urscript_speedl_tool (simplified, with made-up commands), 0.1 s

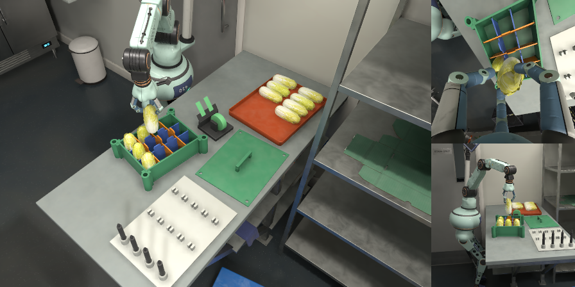R -246 879 979, 1 98 18, -13 18 -98, 43, tips 0 -24 145, 30 13 146, -29 12 146. Base. Camera 1152, 0 74 67, 100 -1 0

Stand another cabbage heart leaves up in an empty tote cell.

speedl(in_tool([-0.020, 0.036, 0.108, 0.04, -0.04, 0.10]), a=5)
rq_move(203)
set_thumb([0.000, 0.000, 0.000])
set_index([0.000, 0.000, 0.000])
set_middle([0.000, 0.000, 0.000])
set_base([0.000, 0.000, 0.00])
